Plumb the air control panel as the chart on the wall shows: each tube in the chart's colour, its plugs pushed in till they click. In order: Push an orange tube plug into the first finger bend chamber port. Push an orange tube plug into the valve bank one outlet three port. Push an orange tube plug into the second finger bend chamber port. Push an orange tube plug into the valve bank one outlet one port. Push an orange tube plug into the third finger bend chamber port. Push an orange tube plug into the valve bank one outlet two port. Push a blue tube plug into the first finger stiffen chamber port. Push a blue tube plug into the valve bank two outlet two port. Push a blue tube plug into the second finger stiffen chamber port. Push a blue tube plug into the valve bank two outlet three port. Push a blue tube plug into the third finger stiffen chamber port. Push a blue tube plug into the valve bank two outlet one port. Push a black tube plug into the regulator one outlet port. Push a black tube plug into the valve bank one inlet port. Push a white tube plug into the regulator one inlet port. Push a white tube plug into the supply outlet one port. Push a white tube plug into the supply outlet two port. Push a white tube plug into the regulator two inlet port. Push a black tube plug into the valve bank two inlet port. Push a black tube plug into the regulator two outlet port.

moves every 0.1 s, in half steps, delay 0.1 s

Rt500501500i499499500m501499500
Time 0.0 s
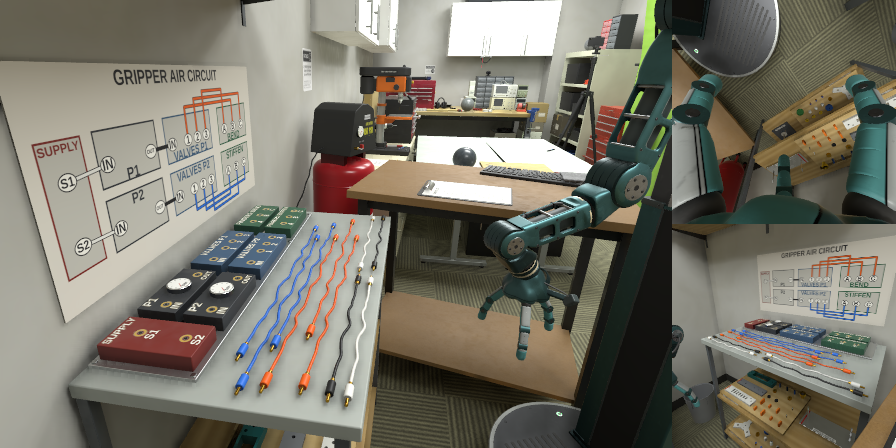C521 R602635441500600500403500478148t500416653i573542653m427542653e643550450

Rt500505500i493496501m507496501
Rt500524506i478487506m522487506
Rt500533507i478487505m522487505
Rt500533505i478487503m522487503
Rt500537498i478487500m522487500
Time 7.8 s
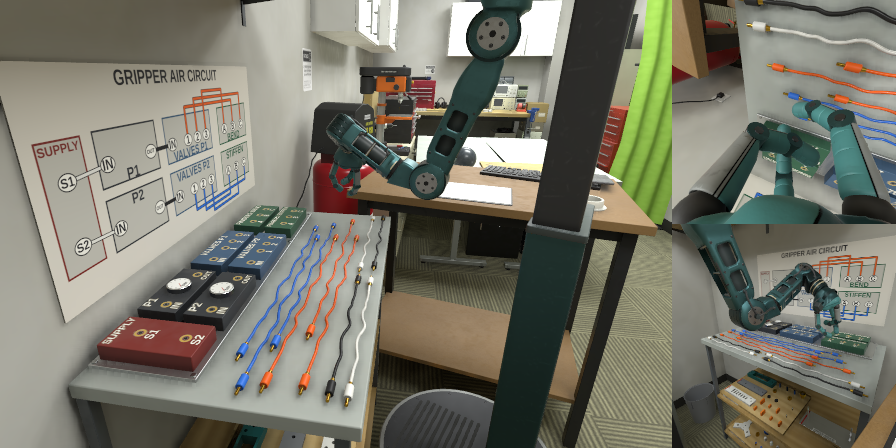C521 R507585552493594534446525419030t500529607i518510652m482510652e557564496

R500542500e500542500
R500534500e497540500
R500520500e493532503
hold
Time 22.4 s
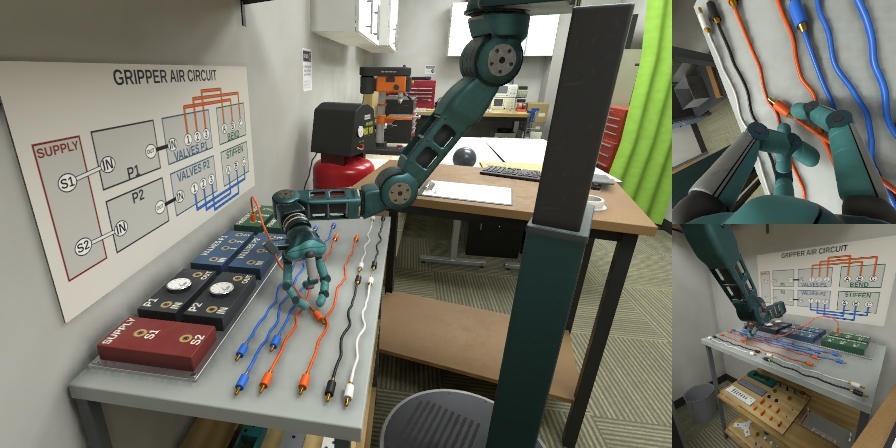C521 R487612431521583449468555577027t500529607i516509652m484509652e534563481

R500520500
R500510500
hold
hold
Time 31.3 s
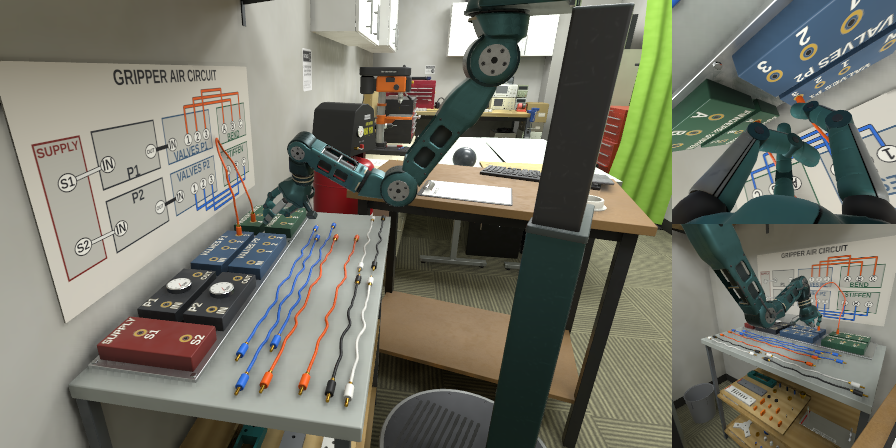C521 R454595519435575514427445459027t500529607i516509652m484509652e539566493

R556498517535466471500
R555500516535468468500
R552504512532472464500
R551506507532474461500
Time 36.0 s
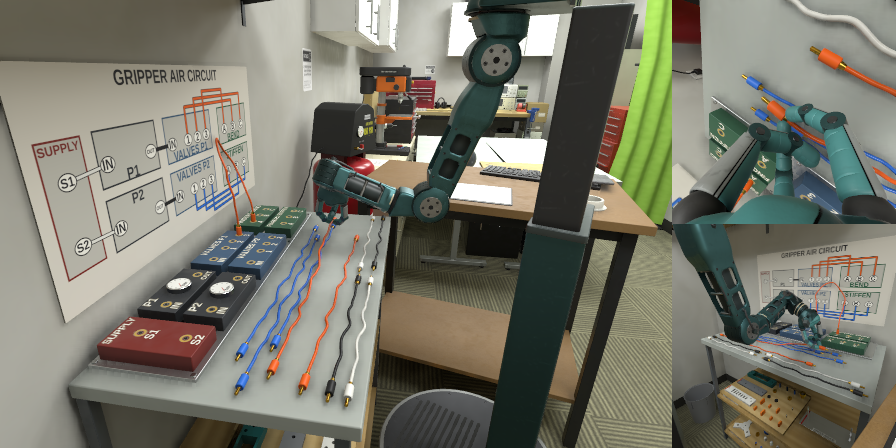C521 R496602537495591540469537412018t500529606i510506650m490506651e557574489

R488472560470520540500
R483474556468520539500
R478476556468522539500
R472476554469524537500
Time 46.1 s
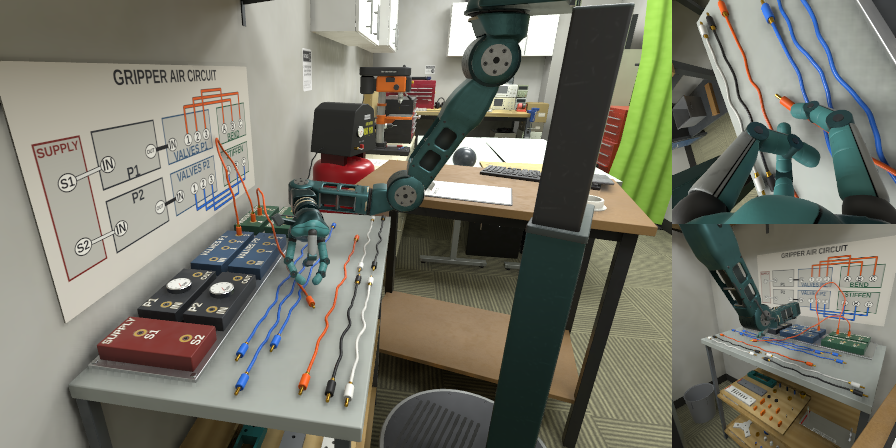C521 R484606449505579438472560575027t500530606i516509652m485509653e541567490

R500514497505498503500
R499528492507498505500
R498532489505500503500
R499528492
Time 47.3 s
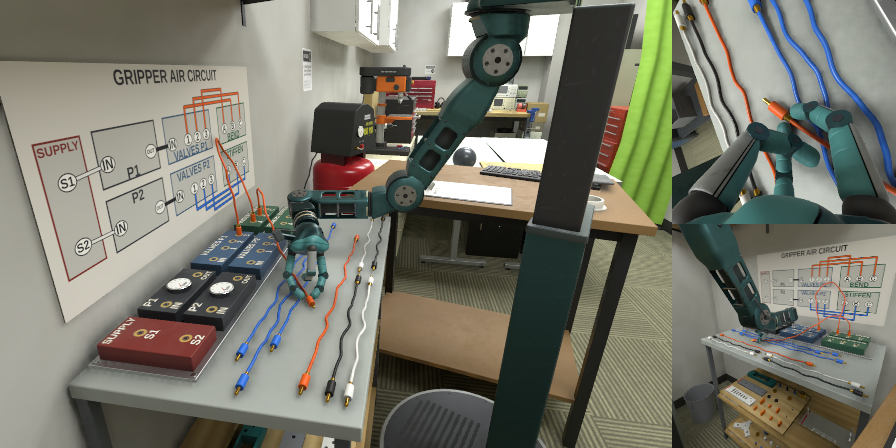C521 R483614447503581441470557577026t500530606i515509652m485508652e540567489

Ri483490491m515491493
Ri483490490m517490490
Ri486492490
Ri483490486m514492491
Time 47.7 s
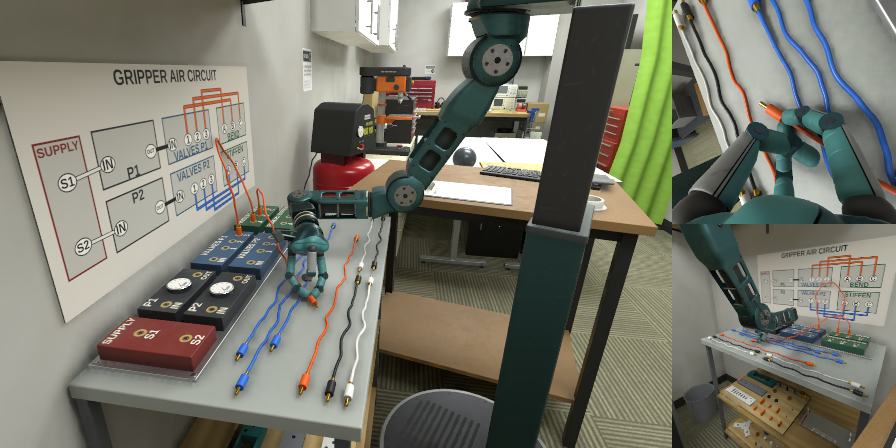C521 R483615447503581441471557577016t500529606i506503648m488507651e540567489

Rm512493493
hold
Rt500500499
Rt500500498
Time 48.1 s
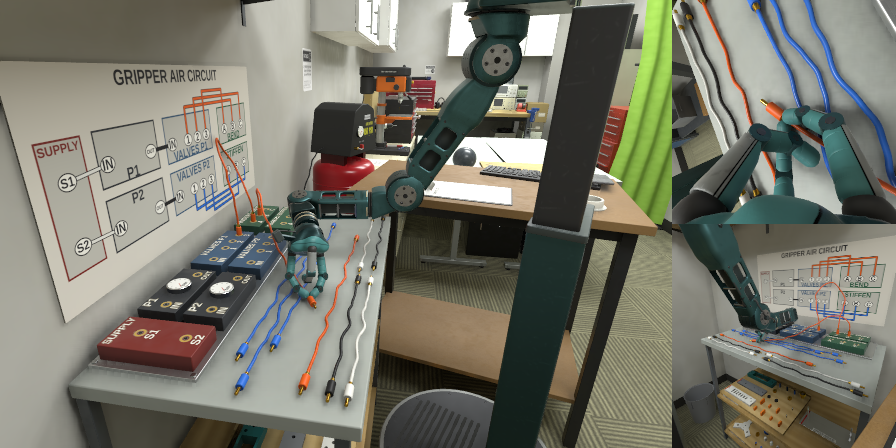C521 R483615447504581441471557577016t500529605i506503648m489506650e541567489

Ri483489486m511494494
hold
hold
R494474501502498501500
R485448504505498506500
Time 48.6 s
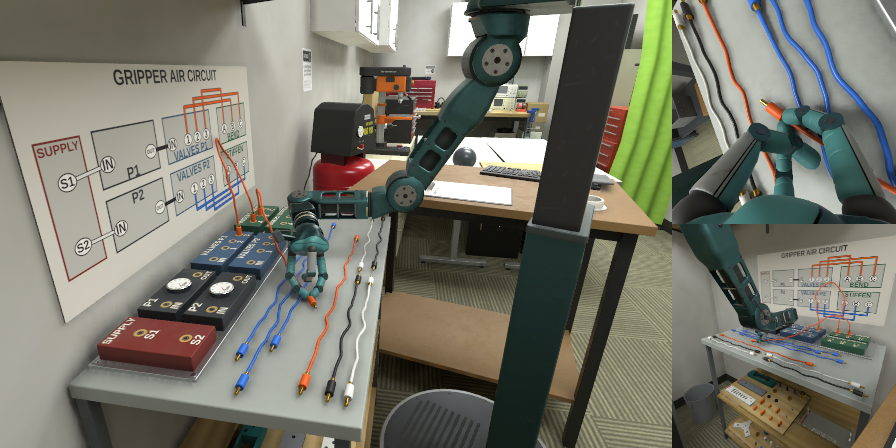C521 R483613447504581442470557577016t500530604i506503648m489506650e540567489

R467434516517496521500
R453438528528494534500
R443448536536494540500
R442460538537492541500
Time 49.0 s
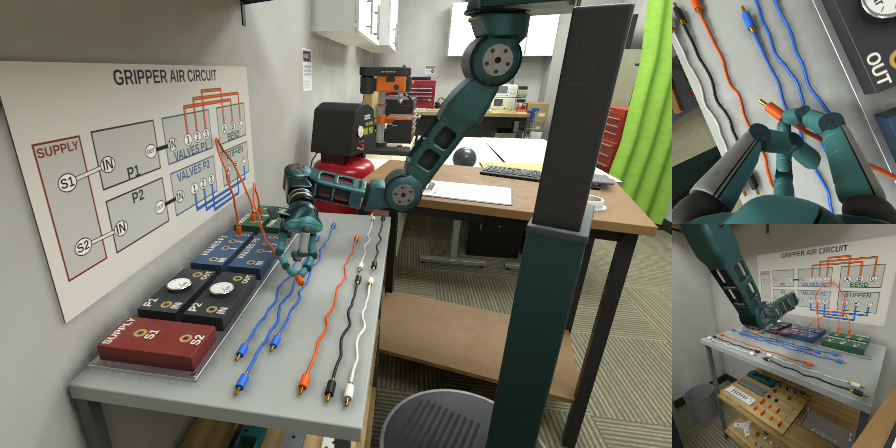C521 R475602451490588454459539583016t500529604i506503648m489506650e539566488

R443464536536490542500
R445466537536490542500
R445466540537490541500
R447468541539490539500
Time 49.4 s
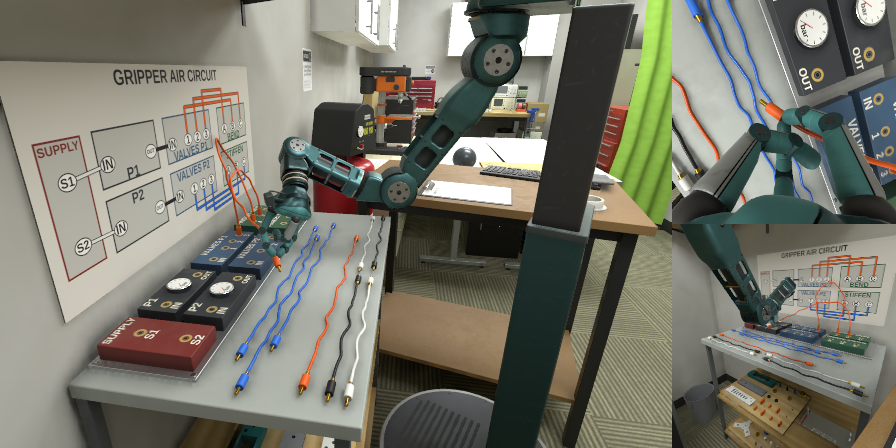C521 R460594461462590479447497584016t500529604i506503648m489506650e535564487

R449470542539488539500
R449474545540486538500
R448480547542484534500
R450486548543482533500
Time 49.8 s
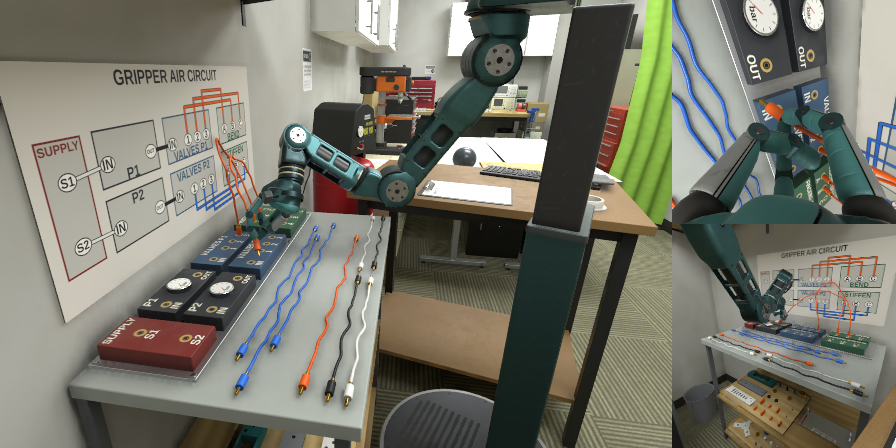C521 R450588470442581496444464575016t500529604i506503648m489506650e534563485

R451494549544482531500
R452502552544480531500
R452508559544480531500
R454514566543482530500
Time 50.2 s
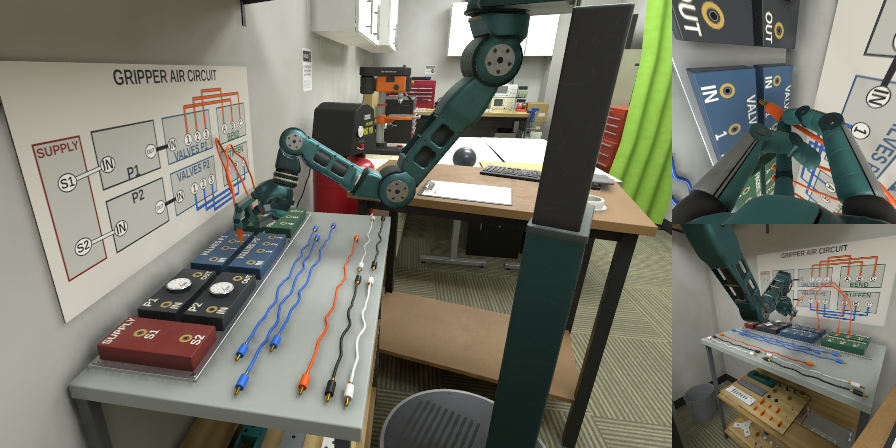C521 R439587481424565510447431550016t500529604i506503648m489506650e534563485

R454520563538484526500
R455528557533486523500
R461532541521492515500
R472532522511496508500
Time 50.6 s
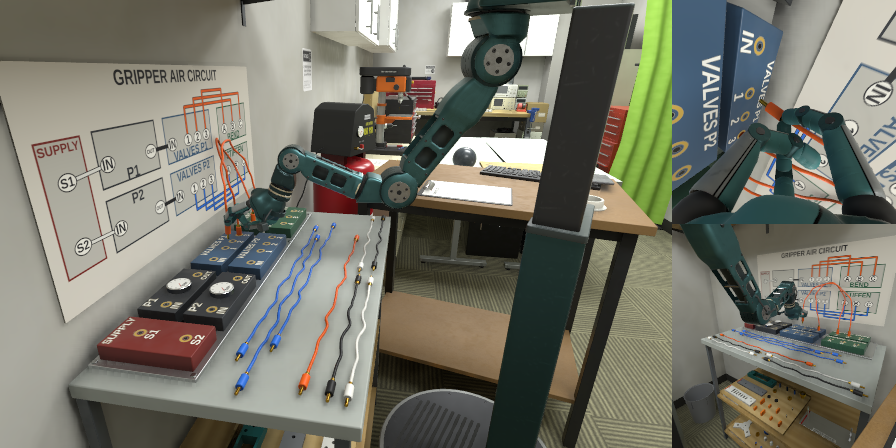C521 R428592494412546515458412523016t500530604i506503648m489506650e535564487

R484520509
hold
hold
hold
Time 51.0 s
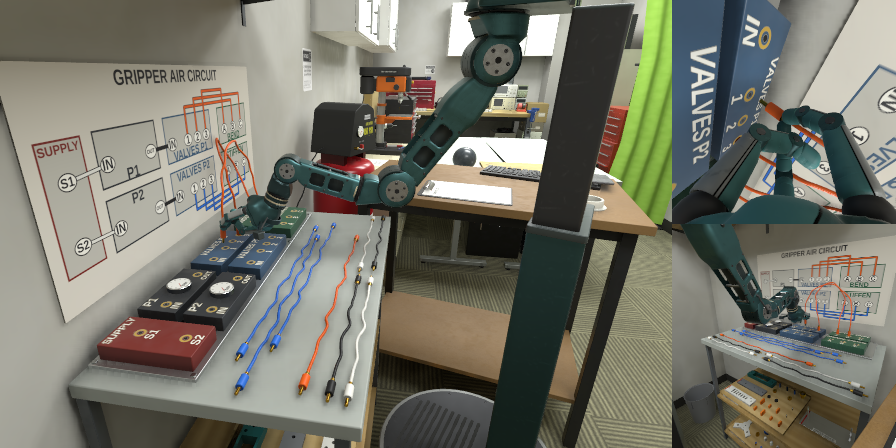C521 R426594495412544515459411521016t500529604i506503648m489506650e535563487

hold
hold
hold
R500508497499500492500
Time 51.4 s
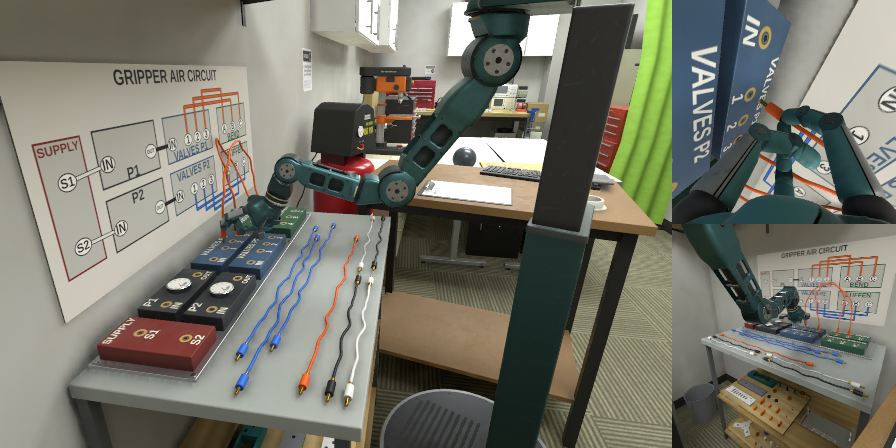C521 R426594495412544515459411521016t500529604i506503648m489506650e535563487

R500516497499498484500
R500516497499498487500
R500514500
R500514500
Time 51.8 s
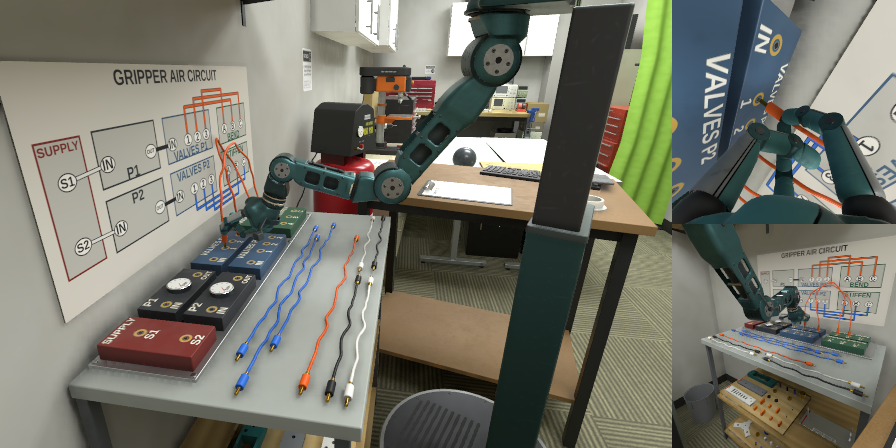C521 R426598494415551514452415521016t500529604i506503648m489506650e532561487

R500518500
R503522500
R503528500
R503534500
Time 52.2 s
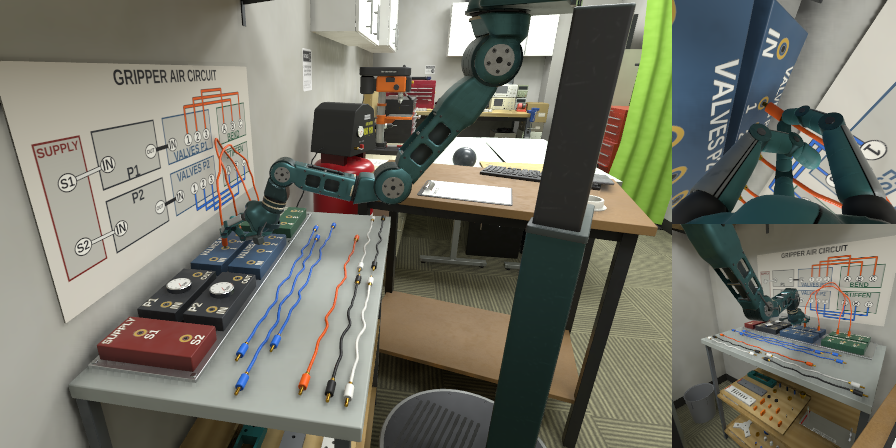C521 R426600494415550515453414521016t500529604i506503648m489506650e532561487

R501536498
R503540500
R503538500t500500502
R502534501
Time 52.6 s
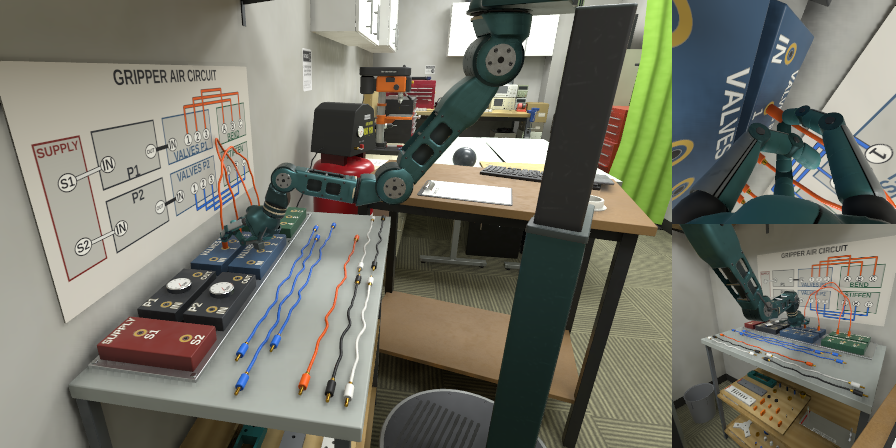C521 R426602494414549515455413521017t500530604i506503648m488507650e532562487

R502530501
R502512501
R502494501
R502492501t500500499
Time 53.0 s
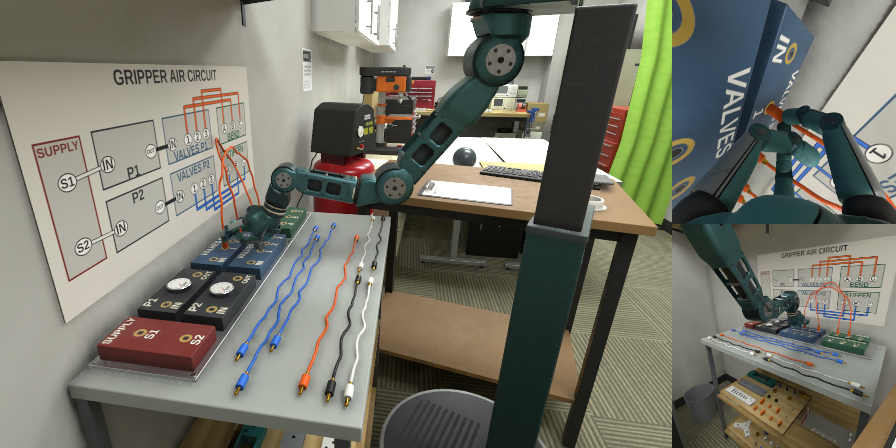C521 R426602494415551514453414521016t500529606i506503648m488507650e532562487

R500492500
hold
hold
Ri501501498m495503499
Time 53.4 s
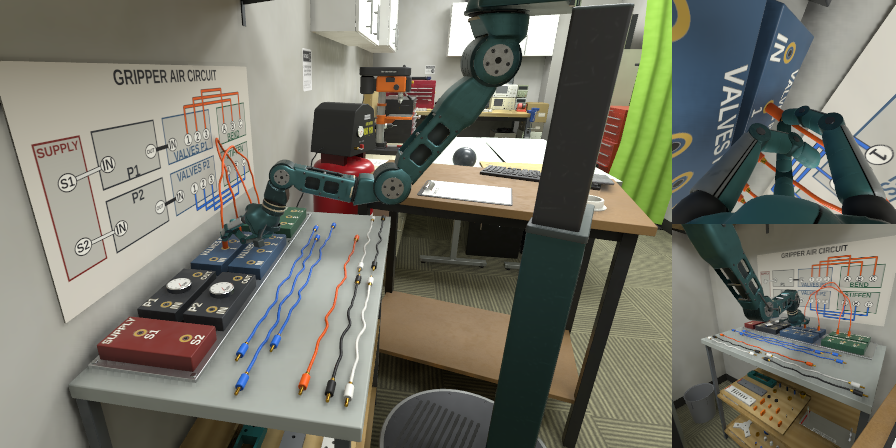C521 R426601494415551514452415521016t500530605i506503648m489506650e532562487

Rt500500501i509505499m491505499
Rm491505498
Ri512507502m492504500
Ri506504504m500500502
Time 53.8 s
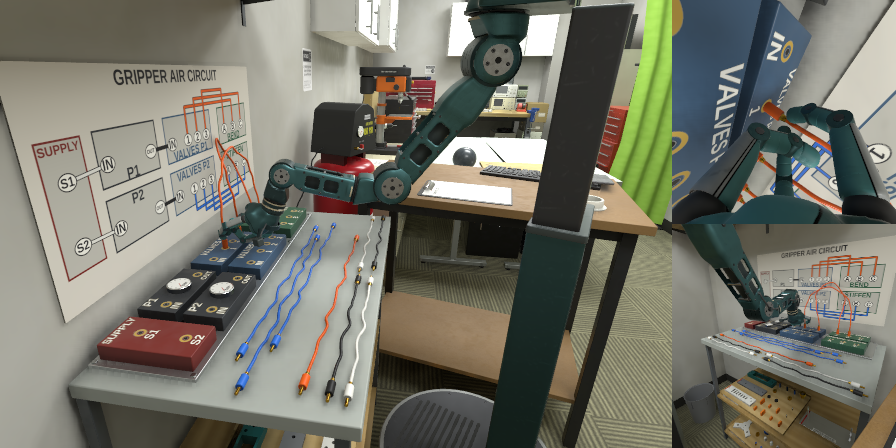C521 R426601494415551514452415521027t500530606i512507647m481511648e532561487

R502502501i502501504m504498503
Rt500500499i499499504
Rt500500498m503498502
hold
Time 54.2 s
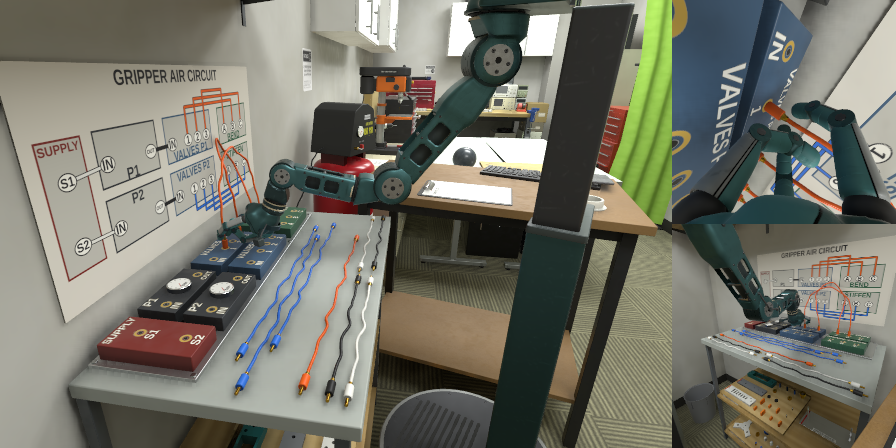C521 R426601494415551514452415521028t500530605i516509652m484509652e532561487

hold
Rt500500501
hold
R503498500t500500502
R524492497504498498500
R548486494509492494500
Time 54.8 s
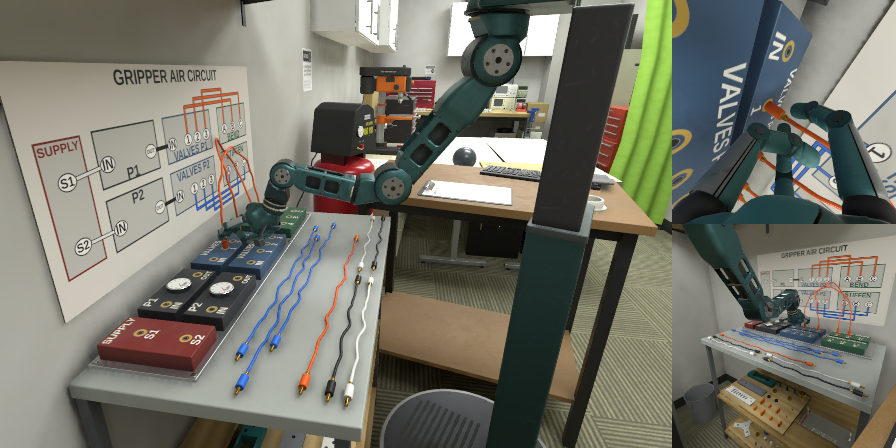C521 R428600494416552514451415520027t500530606i516509652m484509652e534563487

R569482499519482487500
R580480507531472480500
R581484517536466476500
R574490527536466476500
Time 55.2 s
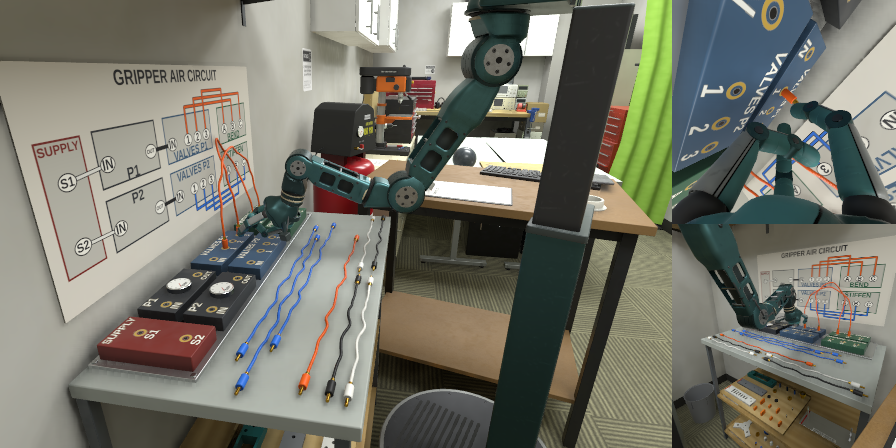C521 R444597495420559510440420494027t500530607i516509652m484509652e542568487

R569494534536466476500
R570498539536464476500
R571502542534464475500
R569504544534464475500
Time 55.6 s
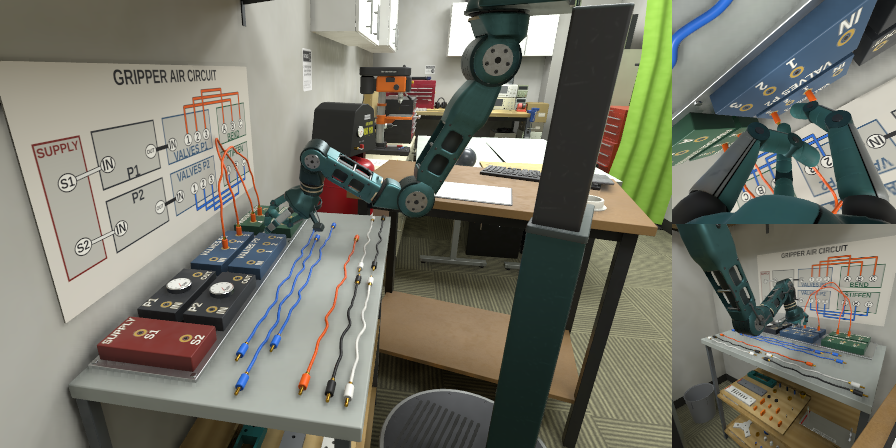C521 R457596502428569507434434463027t500530607i516509652m484509652e547570487

R567508540534466472500
R564512537535468471500
R562512534535470468500
R563512532531472466500
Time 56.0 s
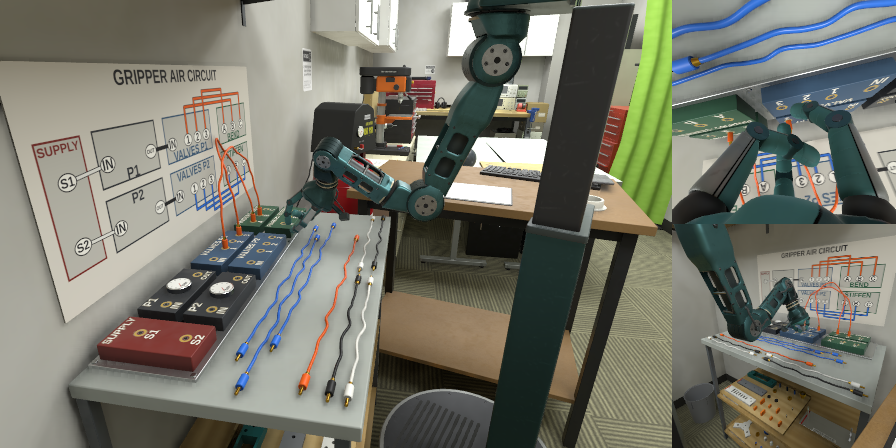C521 R471598510441580509437460434027t500530607i515509652m484509652e553572488

R561510528531474463500
R561510528532476461500
R560506525530478460500
R562504524529478459500
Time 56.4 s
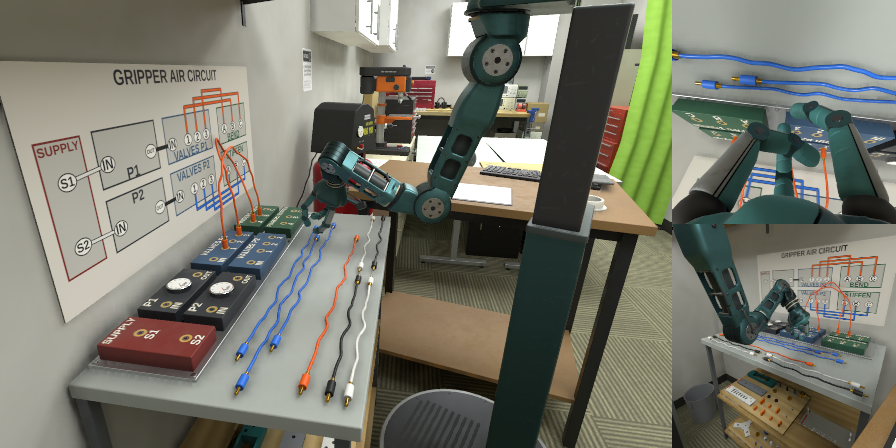C521 R487601518464591520446497416027t500530607i515509652m484509652e558574487

R564502520528480456500
R563502518527482455500
R563502518527482455500
R563502518527482455500
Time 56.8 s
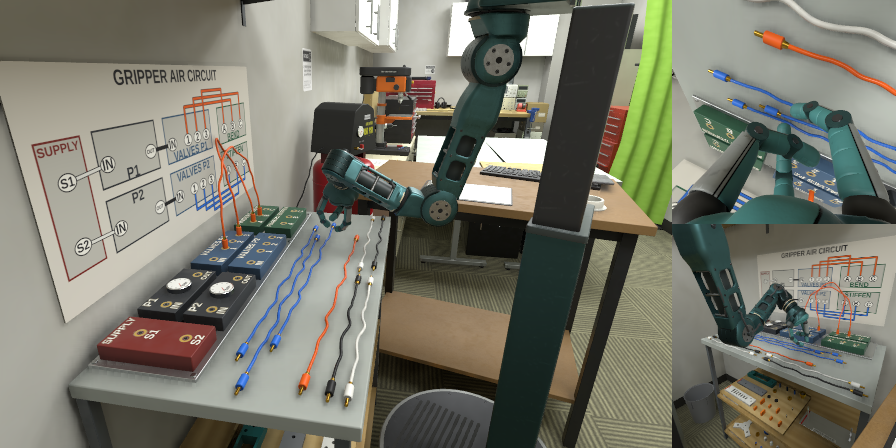C521 R499601522487593533460525412027t500530607i515509652m484509652e561575486

R557506516526486460500
R550514516521488466500
R537524514514492476500
R522530510508496486500
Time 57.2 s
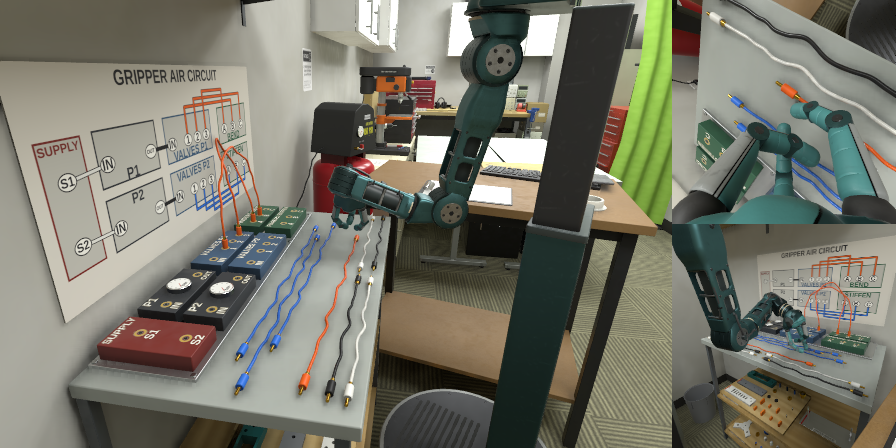C521 R511603526507587548480548415027t500530607i515509652m484509652e567576485

R510522507
hold
hold
hold
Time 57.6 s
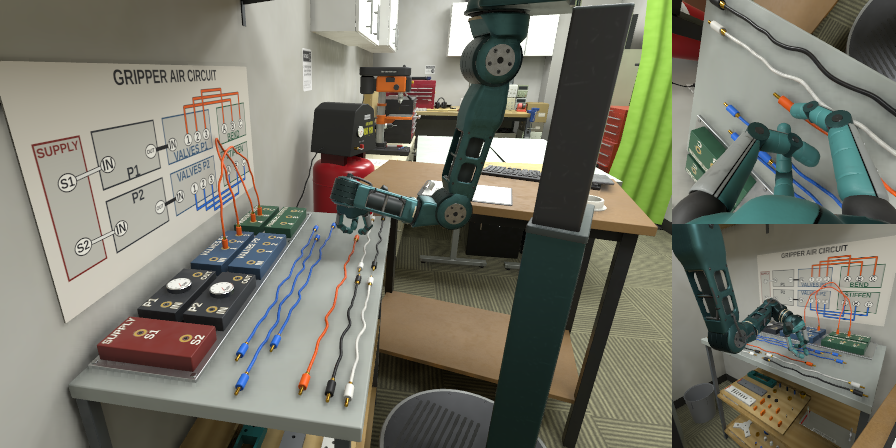C521 R513606527510586550482551416027t500529607i515509652m484509652e569577485

R499514502497496500500
R500528503497494500500
R503534507497496500500
R503530507
R502524504
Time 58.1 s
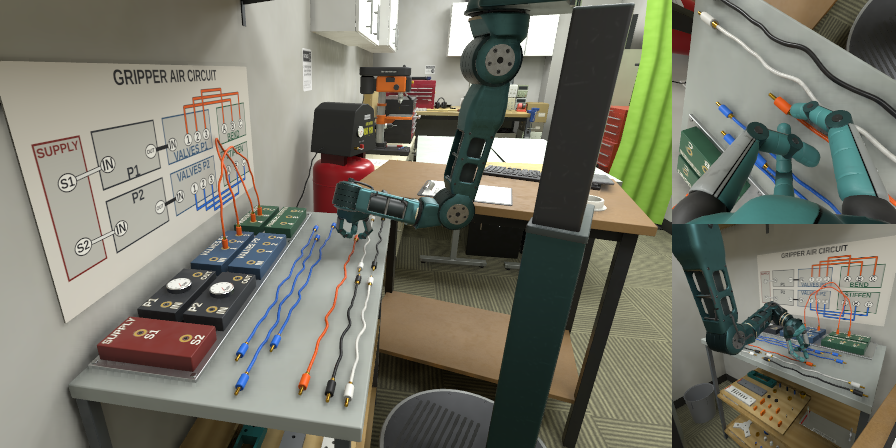C521 R513612528509587549485549414027t500530607i515509652m484509652e571577485

R500518500
R498510499
R500504500
hold
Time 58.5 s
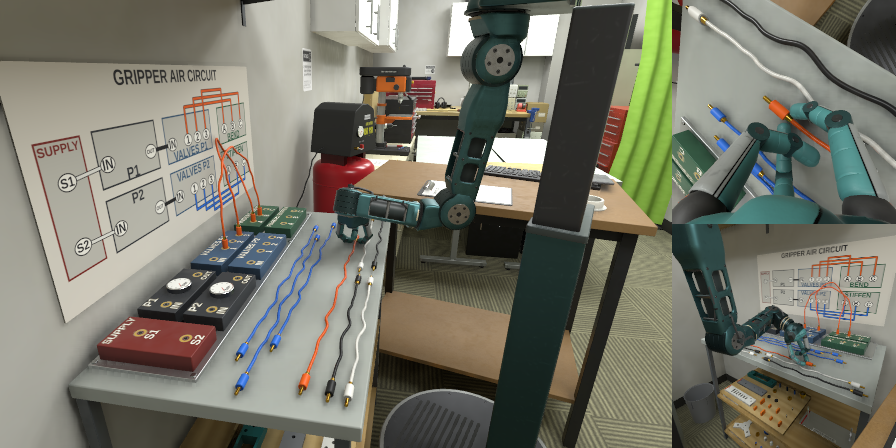C521 R513615528509587549484550415026t500530607i515509652m485509652e571577485

Ri502501501m499500501
Ri492495500m509495500
Ri482490489m517490490
Ri484491490m515491491
Ri488494492m511495492
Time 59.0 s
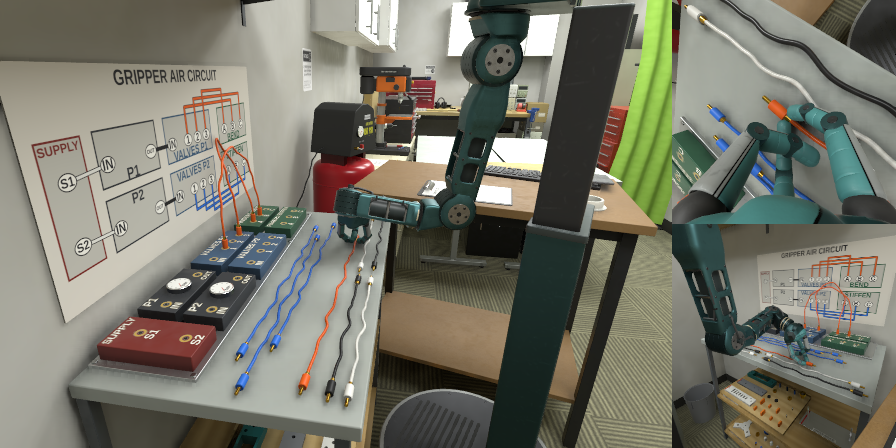C521 R513615528509587549485549414018t500529607i510506651m490506651e572577485

Ri489494494m510495494
Ri489494494m510495494
Rt500500498m510495494
hold
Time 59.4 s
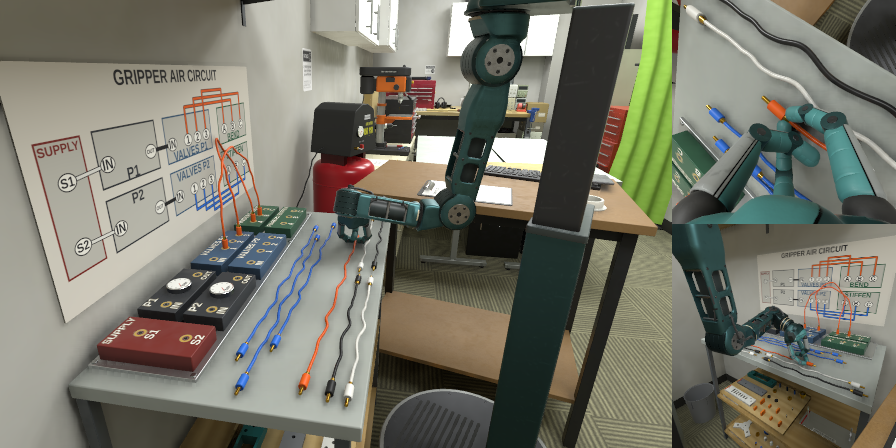C521 R514615528509587549485549414018t500530606i510506651m490506650e572577485

hold
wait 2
R495476504498500503500
R489452509494502508500
R478442524485504521500
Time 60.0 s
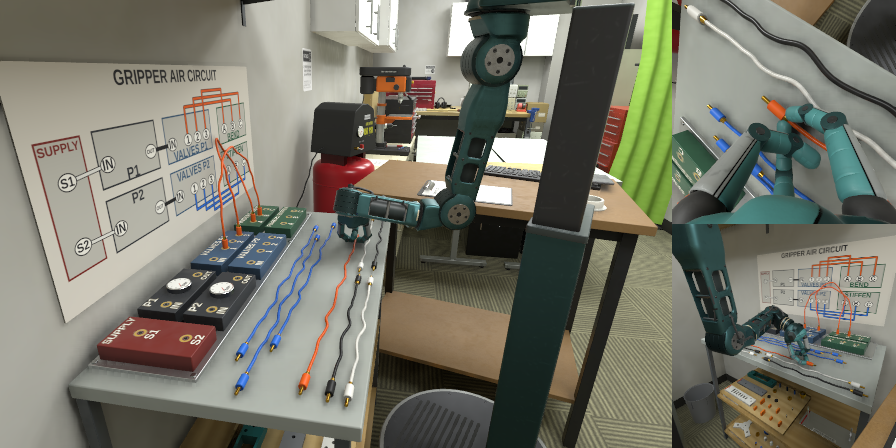C521 R513612528507588548484548414018t500530605i510506651m490506650e571577486

R471446541476506534500
R467456550473508542500
R464466551472510544500
R463474550472512544500
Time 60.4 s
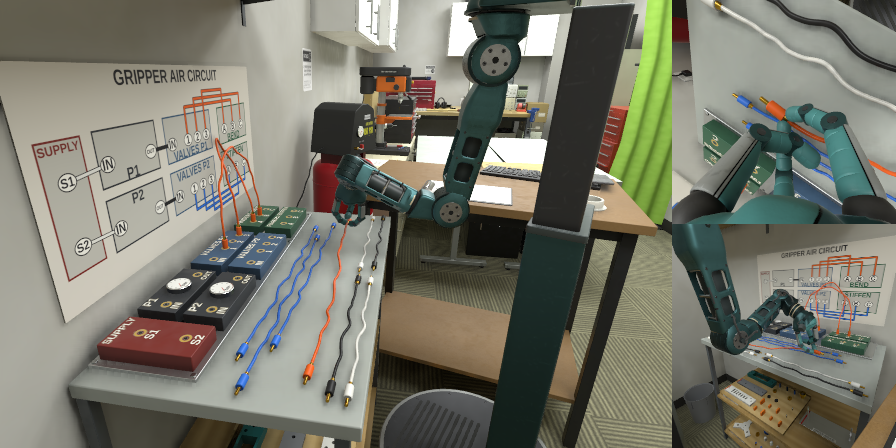C521 R507603535490593534472530409018t500529605i510506651m490506650e569577488

R462478551472514544500
R461478553472516544500
R459478555470518543500
R458478553470520540500
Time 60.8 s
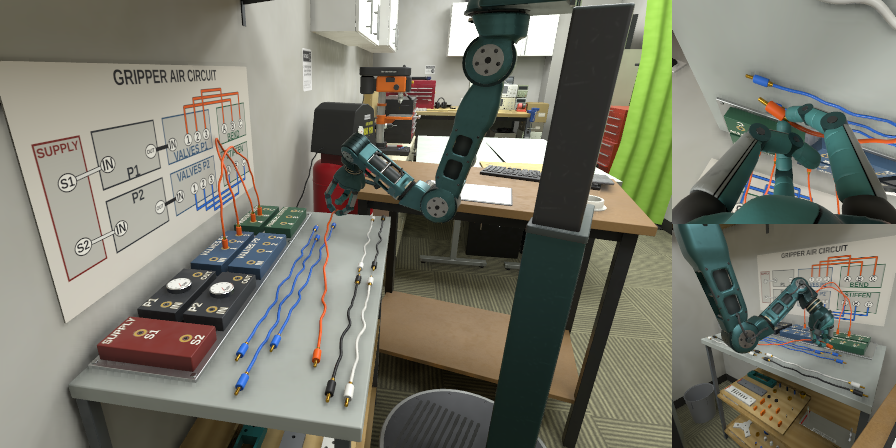C521 R498598545463591517458499409018t500530605i510506651m490506650e565575494

R456476552469520537500
R454476548469522537500
R451476549470526535500
R448478549470530533500
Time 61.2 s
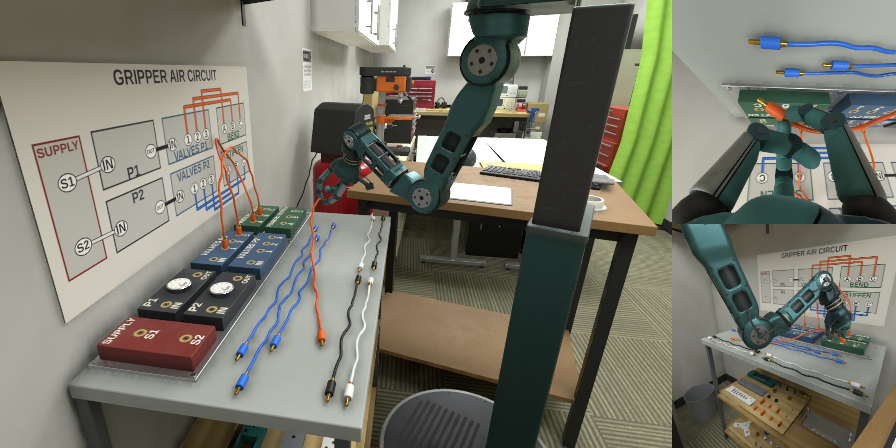C521 R486592557437578503449463422018t500529605i510506651m490506650e558571506

R447482551468530531500
R449488555469532530500
R450494558469534527500
R450500558468534524500
